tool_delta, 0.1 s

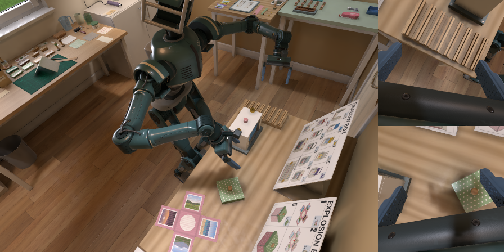R 98 808 504, 54 84 -6, -11 0 -99, 110. L 351 831 948, -18 82 -54, -94 1 33, 110. Base. Camera 1011, -9 77 63, 99 12 0

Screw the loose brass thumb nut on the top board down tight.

R498515497500503497500 L500500500 B500500500
